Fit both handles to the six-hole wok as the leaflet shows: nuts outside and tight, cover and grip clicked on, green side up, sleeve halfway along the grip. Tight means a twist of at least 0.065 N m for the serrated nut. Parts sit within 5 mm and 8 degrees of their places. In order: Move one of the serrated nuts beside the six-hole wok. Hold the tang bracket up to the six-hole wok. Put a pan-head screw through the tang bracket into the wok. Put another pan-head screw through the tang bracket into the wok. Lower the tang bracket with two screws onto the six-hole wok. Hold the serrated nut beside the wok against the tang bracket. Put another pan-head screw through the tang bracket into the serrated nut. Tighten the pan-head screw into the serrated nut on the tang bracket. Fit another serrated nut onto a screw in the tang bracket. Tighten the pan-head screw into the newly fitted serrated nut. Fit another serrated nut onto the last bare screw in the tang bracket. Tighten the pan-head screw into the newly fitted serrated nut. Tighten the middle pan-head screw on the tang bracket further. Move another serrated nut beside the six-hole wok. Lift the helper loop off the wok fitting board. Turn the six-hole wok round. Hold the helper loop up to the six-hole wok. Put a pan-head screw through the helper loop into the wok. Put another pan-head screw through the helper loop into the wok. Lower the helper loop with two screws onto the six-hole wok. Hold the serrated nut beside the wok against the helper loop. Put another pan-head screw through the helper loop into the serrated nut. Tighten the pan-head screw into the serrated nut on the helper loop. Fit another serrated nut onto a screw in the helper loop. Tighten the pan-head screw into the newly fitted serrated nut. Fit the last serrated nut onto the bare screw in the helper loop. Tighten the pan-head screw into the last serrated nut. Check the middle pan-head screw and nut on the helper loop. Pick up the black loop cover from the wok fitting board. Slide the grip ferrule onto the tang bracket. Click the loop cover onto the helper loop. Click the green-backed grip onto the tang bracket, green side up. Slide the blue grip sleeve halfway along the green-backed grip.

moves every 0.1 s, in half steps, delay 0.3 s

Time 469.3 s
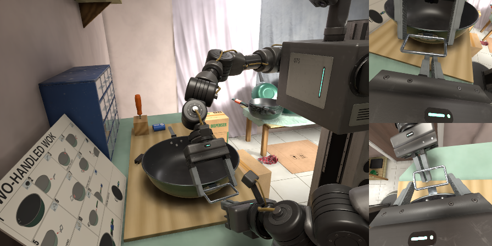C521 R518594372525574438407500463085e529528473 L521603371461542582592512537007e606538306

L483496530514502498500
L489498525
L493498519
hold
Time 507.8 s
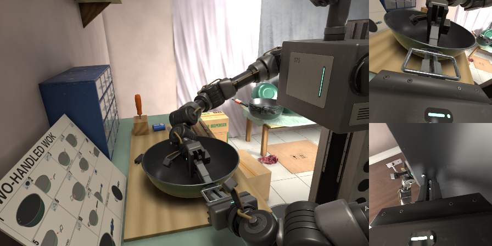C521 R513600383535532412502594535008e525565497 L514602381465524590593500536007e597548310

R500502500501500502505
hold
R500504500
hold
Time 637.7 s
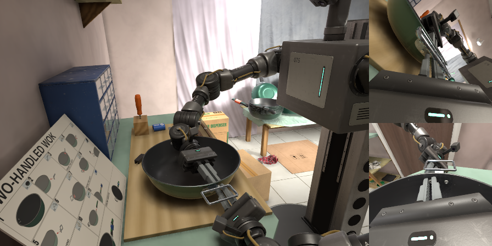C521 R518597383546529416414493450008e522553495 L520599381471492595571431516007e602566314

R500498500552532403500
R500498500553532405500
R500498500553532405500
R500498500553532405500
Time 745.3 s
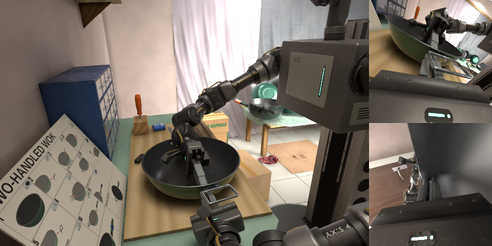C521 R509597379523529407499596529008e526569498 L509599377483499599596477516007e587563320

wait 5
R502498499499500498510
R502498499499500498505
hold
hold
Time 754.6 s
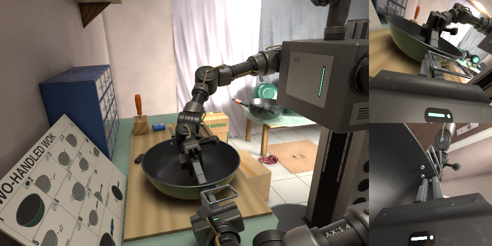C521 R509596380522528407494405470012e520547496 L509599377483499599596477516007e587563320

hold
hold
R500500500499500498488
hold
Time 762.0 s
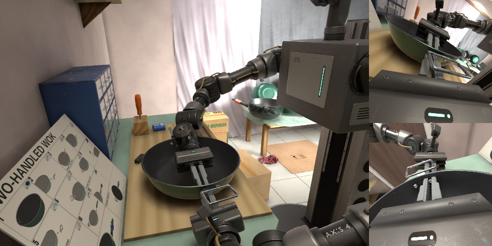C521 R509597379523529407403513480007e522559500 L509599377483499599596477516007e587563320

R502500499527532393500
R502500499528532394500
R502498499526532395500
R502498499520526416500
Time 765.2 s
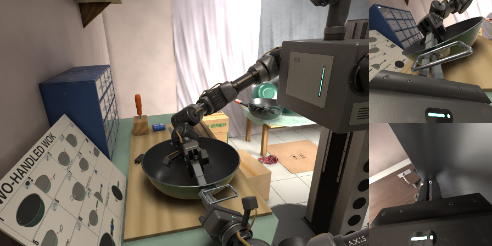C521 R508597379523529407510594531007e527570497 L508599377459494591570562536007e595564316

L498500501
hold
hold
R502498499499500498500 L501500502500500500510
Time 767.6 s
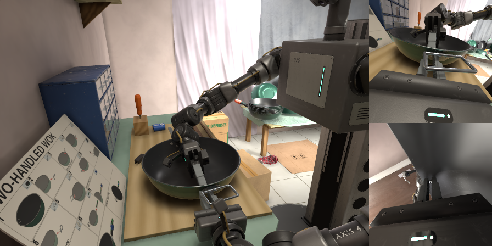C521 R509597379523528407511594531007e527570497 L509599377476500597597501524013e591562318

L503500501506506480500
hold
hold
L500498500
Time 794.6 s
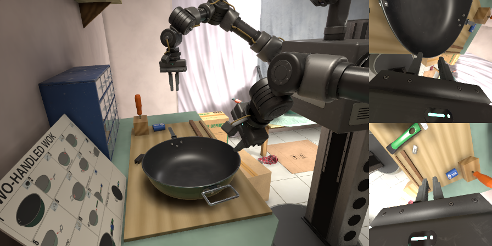C521 R485557499500600500400500507012e534475538 L532576404477578558473438574040e586521315

L452504445487470477500
L455504446487470477500
L455502446488468479500
L455502446486468480500
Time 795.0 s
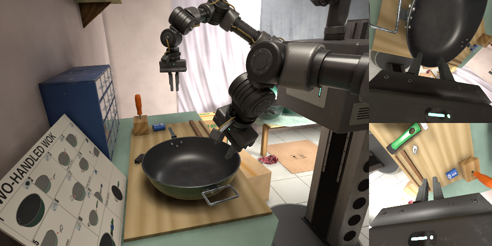C521 R485557499500600500400500507012e534475538 L522577393482586547449450570040e581516319

L455504446484468481500e465468538
L453504447485468483500e464456545
L453502447484468485500e465458547
L452500445484466485500e461462553
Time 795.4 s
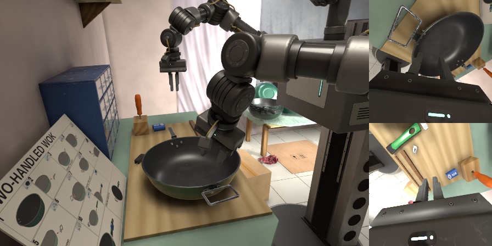C521 R485557499500600500400500507012e534475538 L513578382486592537428465560040e575513325

L455502446484466485500e459466559
L455502446484466485500e457472564
L453502447483468488500e454484568
L452502445482468489500e448498577
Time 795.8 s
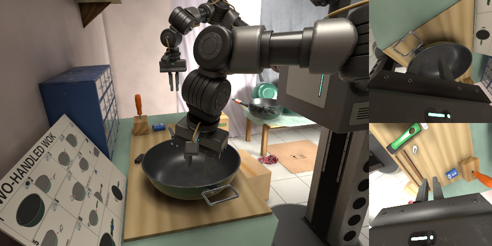C521 R485557499500600500400500507012e534475538 L503578371491597524412481544040e567505334

L452504445482466489500e444508588
L456504448482466491500
L463502458484474494500
L475502470489482496500e463526568
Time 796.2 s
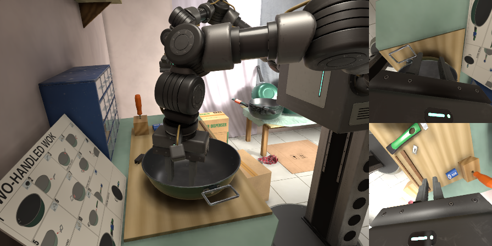C521 R485557499500600500400500507012e534475538 L493578360496599512403493524040e558501348

L486500484493490499500
L495500494
hold
hold
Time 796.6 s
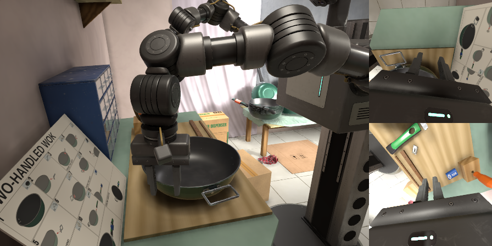C521 R485557499500600500400500507012e534475538 L486579352500600502400500505040e548506365

hold
B500500497
B500500487
B500500473
R501500506 L500498504 B500500458
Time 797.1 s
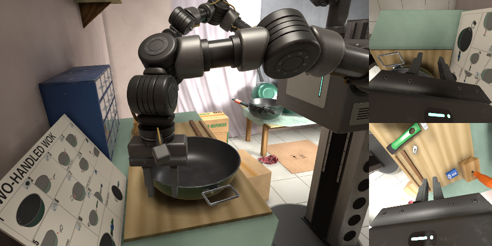C521 R485557499500600500400500507012e534475538 L485579351500600500400500503040e548506367

L499498507 B500500446
B500500436
L500498504 B500500431
R503500501 B500500427
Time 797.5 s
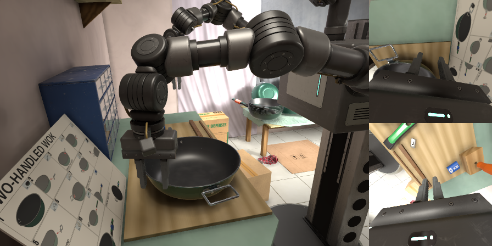C521 R488557509500600500401500514012e540475545 L478579362500600500401500510040e541506373

L500500500 B500500425
R503500501500502500500 L500500500500502500500 B500500427
B500500430
L500500500500500500500 B500500439
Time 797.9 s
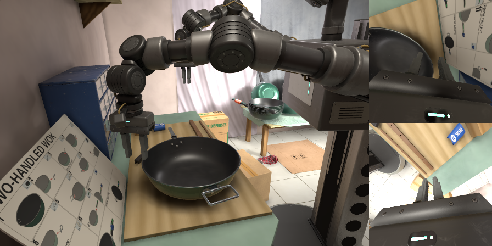C521 R500557539500600500406500534012e559475564 L460579397500600500405500530040e525506395

L501500497 B500500449
R498498496 L500500496 B500500462
B500500476
L500500496 B500500490
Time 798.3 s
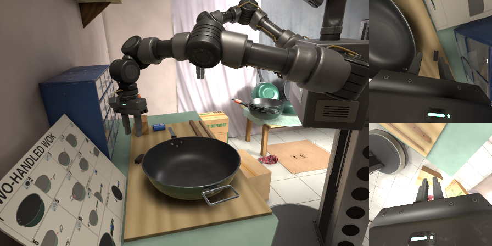C521 R519557566500600500415500553012e581475578 L451579435500600500413500549040e514506420

R497500495502498499500 L499500494
hold
hold
hold
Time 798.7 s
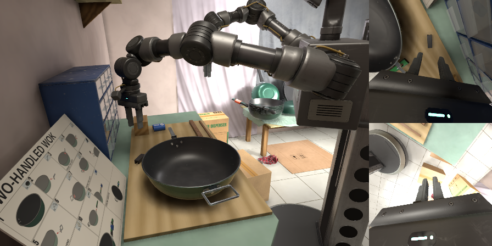C521 R528557576500600500420500559012e590475583 L449579450500600500417500556040e510506430

hold
hold
L500504500500498500500
L501522502500488500500
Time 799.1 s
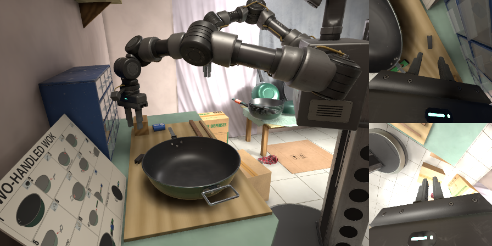C521 R527557575500600501419500559012e589475582 L449579449500600500417500556040e510506430

L503546505500478500500
L502570504500472500500
L501578502500472500500
L500566500500478500500
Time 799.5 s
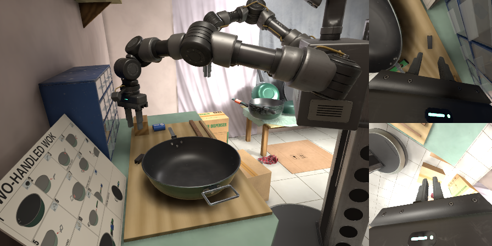C521 R527557575500600501419500559012e589475582 L449579449500600500416500555040e510507430

L500544500500484500500
L500520500
L501506502
hold
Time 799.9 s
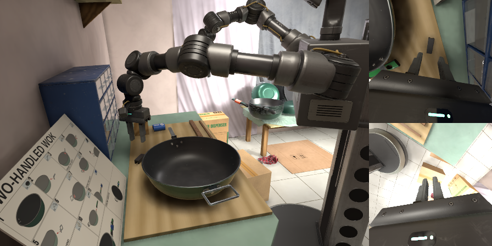C521 R527557575500600501419500559012e589475582 L449594450500600500407500537040e508516428

hold
hold
L501536493500498500500
L501572488500496500500
L501578488
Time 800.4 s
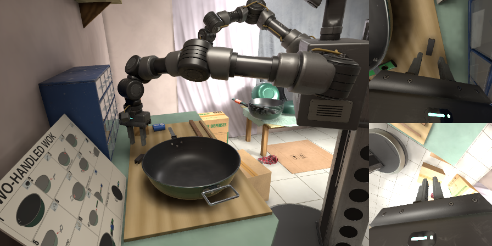C521 R527557575500600500419500559012e589475582 L449597450500600500406500534040e507518428

L497558495
L500536500
L501520502
L500508500
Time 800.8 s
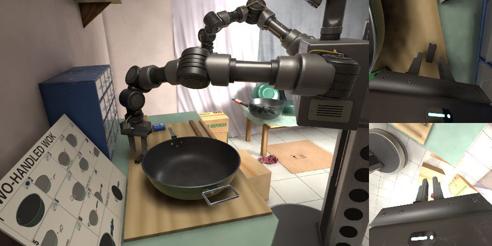C521 R527557575500600501419500559012e589475582 L449608448500600500405500532040e506525426

hold
hold
hold
hold
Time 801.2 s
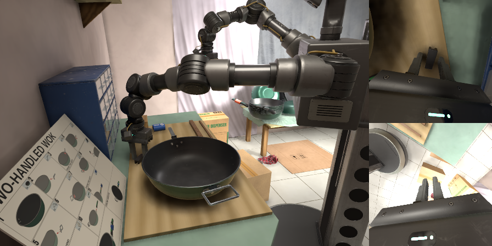C521 R527557575500600500419500559012e589475582 L449613448500600500405500532040e506529426

hold
L500500500500500500460
hold
hold
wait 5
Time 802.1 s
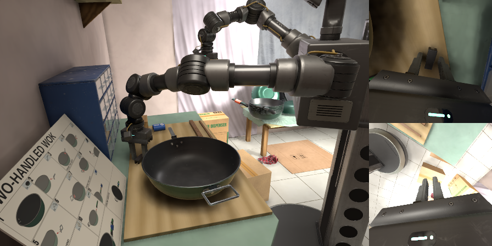C521 R527557575500600500419500559012e589475582 L449613448500600500405500532040e506529426

L500496500
L500472500
L500442500
L500416500
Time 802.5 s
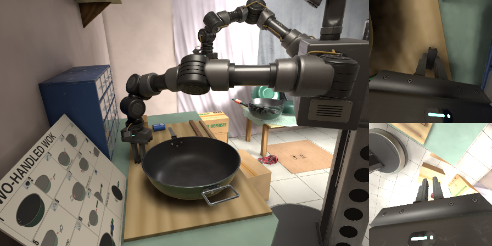C521 R527557575500600500419500559012e589475582 L449613448500600500405500532019e506529426

L503402501
L503398501
L502402499e514432511
L500420500e514444511
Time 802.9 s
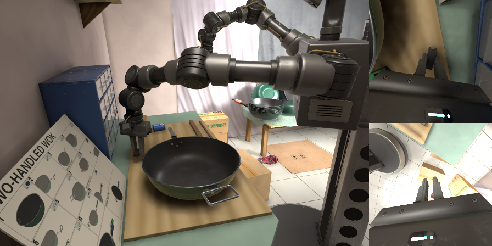C521 R527557575500600500419500559012e589475582 L449604448500600500405500532019e506522426

L502444499
L500472500
hold
L500500500
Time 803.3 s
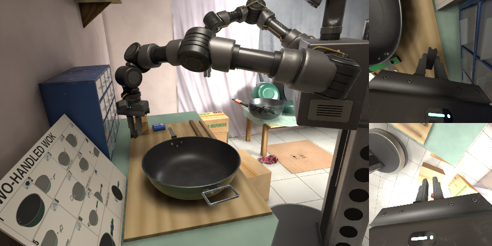C521 R527557575500600501419500559012e589475582 L449584448500600500405500532019e509509427

hold
hold
hold
L536500501500498500500
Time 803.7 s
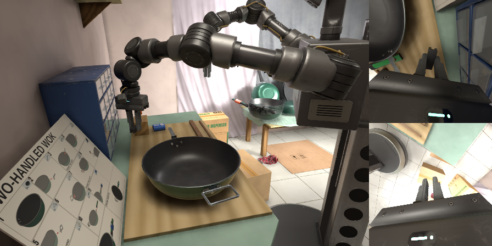C521 R527557575500600500419500559012e589475582 L449581448500600500405500532019e510508429

L570496503
L592484504e505450383
L603484503500502500500e518442406
L600488507e521448431
L578492506e515470451
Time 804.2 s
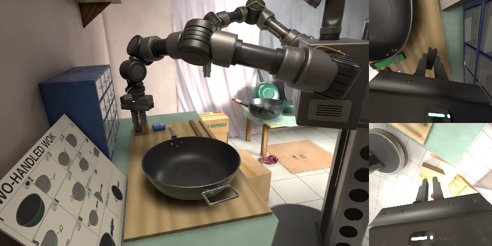C521 R527557575500600500419500559012e589475582 L456581449500600500405500531019e509504418

L550496503e507488472
Le503496488
hold
hold
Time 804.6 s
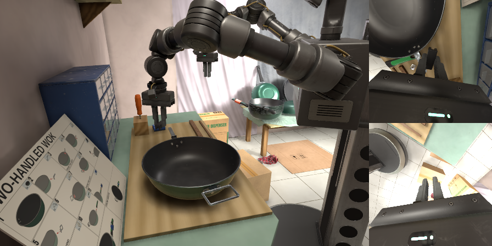C521 R527557575500600500419500559012e589475582 L474578450499600500405499532019e512495403

hold
hold
hold
B500500507
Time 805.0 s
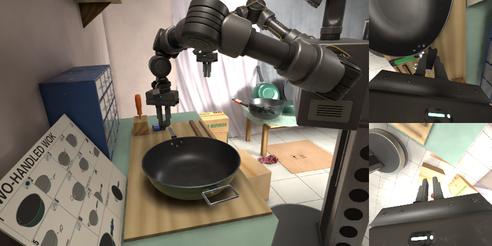C521 R527557575500600500419500559012e589475582 L477578449500600500405500532019e512495401

B500500520
R499500498 L501500497 B500500535
R497498495 B500500548
L499502494 B500500559
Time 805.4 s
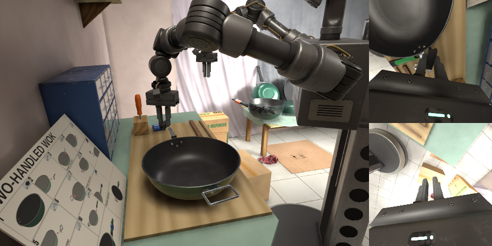C521 R526557573500600500418500558012e589475582 L477578448500600499405500531019e513495401

R500498496 L500500496 B500500567
R501500497 B500500573
L502498499 B500500576
R499500498 B500500575
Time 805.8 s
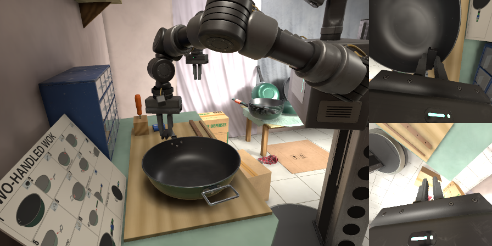C521 R513557558500600500412500547012e573475574 L480578427500600499402500519019e522495384

B500500571
B500500565
B500500555
R502500504 B500500544
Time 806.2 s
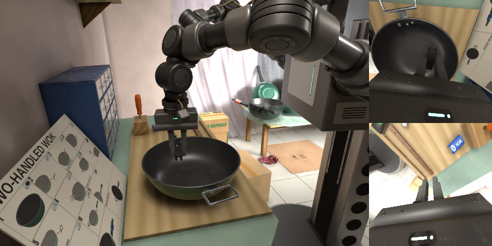C521 R493557524500600501403500524012e551475557 L494578389500600500400500494019e542495360

R502500504 B500500530
L500500504 B500500516
R501500506 L498498505
L498498505
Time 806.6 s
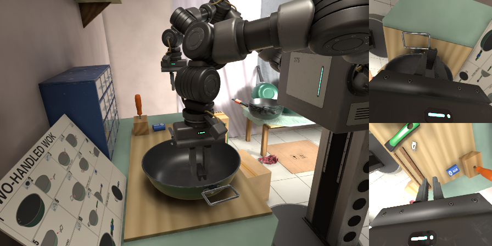C521 R486557501500600501400500509012e536475540 L507578368500600500402500479019e561495346

hold
hold
hold
R497520470492488497524 L508492498500516500500
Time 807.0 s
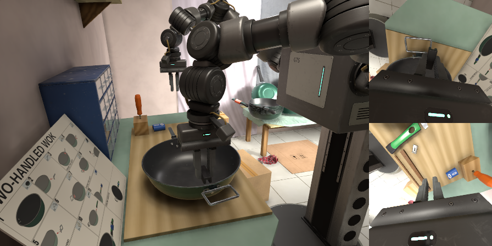C521 R485557499500600500400500507012e534475538 L508578366500600500403500477019e564495344

R491542442487478495500e471540485 L516486497500530500500
R488556426482472495500e459556479 L519482493500538500500
R488554422480472496500e463554477 L521484493500538500500
R489554424480470496500 L521482493500538500500
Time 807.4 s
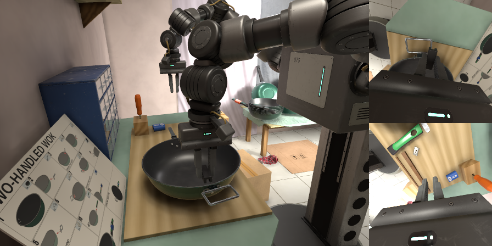C521 R485560496501600497400501502021e534476538 L509577366500600500401500484019e564494344

R490552425481472498500 L520482495500538500500
R490552425479472498500 L520486495501538497500
R491550427479474498500 L517490494501538497500
R490542441482478499500 L515496495500538500500
